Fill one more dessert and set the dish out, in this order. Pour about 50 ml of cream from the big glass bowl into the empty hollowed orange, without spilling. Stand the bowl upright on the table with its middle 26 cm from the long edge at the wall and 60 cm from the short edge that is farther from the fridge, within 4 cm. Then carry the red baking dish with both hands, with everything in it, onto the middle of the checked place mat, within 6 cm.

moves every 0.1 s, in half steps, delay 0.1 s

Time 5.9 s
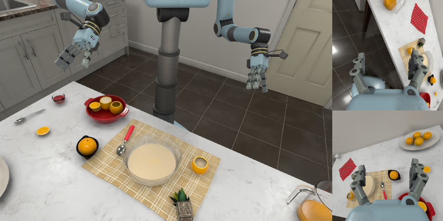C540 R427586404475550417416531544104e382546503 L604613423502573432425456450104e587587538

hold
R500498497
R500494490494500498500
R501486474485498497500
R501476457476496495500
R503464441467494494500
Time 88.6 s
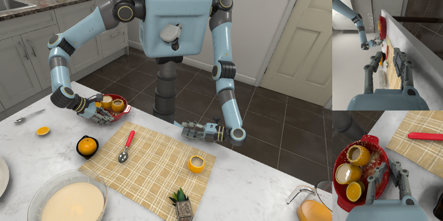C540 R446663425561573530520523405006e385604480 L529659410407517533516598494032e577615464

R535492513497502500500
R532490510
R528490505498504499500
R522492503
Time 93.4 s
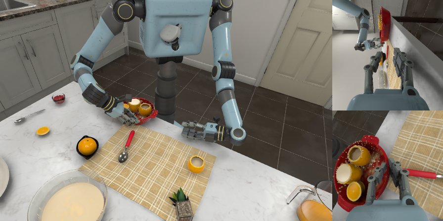C540 R475661420565575516503518402006e404626481 L530659411407517533516598494032e577616464

hold
hold
hold
hold
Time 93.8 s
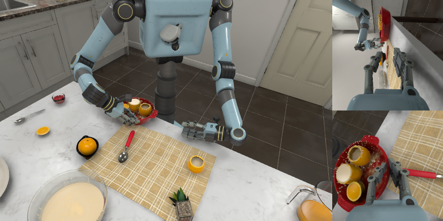C540 R475661420565575516503518402006e404626481 L530659411407517533516598494032e577616464

hold
hold
hold
hold
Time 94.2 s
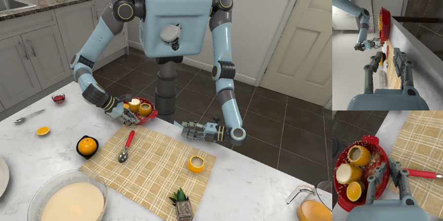C540 R475661420565575516503518402006e404626481 L530659411407517533516598494032e577616464

hold
hold
hold
hold
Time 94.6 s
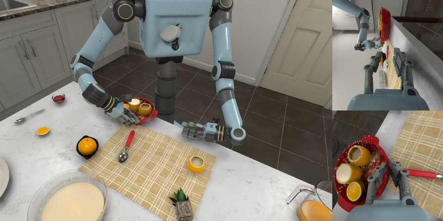C540 R475661420565575516503518402006e404626481 L530659411407517533516598494032e577616464

hold
hold
R504496498
R509498494501500498500
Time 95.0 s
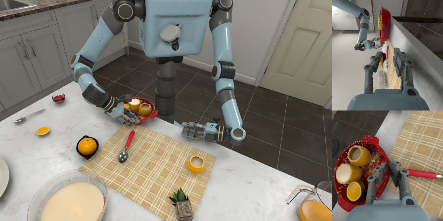C540 R475661420565575516503518402006e404626481 L530659411407517533516598494032e577616464

R513498492
R517498490
R521496488501502498500
R524496487
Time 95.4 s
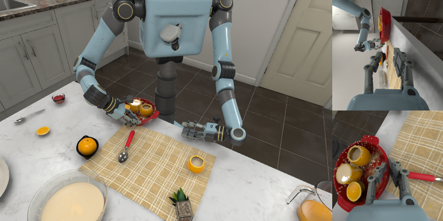C540 R477661418565574516504518402006e408629480 L530659411407517533516598494032e577616464

R525498486502504497500
R526498484
R529496484
R527496482500502500500
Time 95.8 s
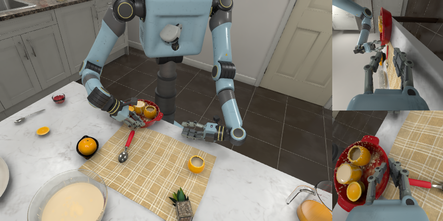C540 R482661415566574516502519402006e415633478 L530659411407517533516598494032e577616464

R526496484
R527496482501504498500
R529496484
R527496482
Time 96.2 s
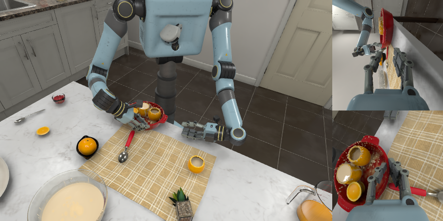C540 R487661412566574515501519402006e423636475 L530659411407517533516598494032e577616464

R526496484
R527496482
R527496482
R527496482
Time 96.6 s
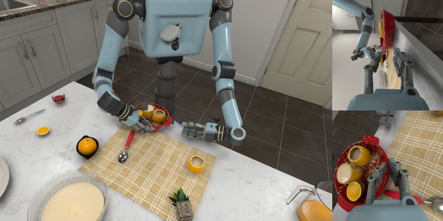C540 R493661408566574515501519402006e431638472 L530659411407517533516598494032e577616464

R524496483
R523496485
R520496485501504498500
R516496487
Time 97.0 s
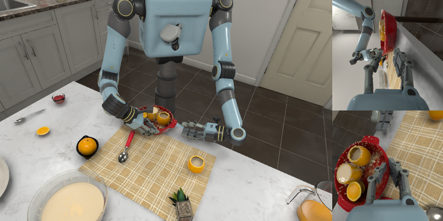C540 R498661405566574515501519402006e438639469 L530659411407517533516598494032e577616464

R512498489
R507498493
R505498496502502497500
R502498497
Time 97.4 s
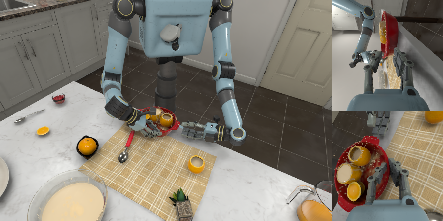C540 R501662403566574515499520402006e441639467 L530659411407517533516598494032e577616464

R500500500502502497500
R500500500502500497500
hold
hold
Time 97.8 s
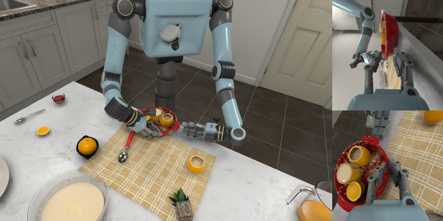C540 R501662402567572515499521402006e441639467 L530659411407517533516598494032e577616464

hold
hold
hold
hold
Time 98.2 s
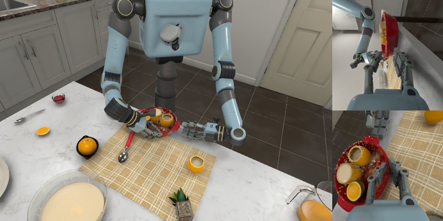C540 R501662402568572515499522402006e441639467 L530659411407517533516598494032e577616464

hold
hold
hold
hold
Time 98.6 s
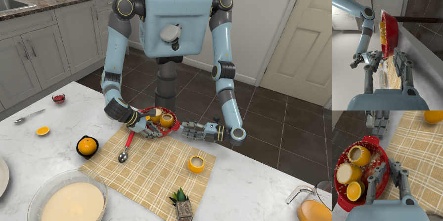C540 R501662402568572515499522402006e441639467 L530659411407517533516598494032e577616464

hold
hold
hold
hold
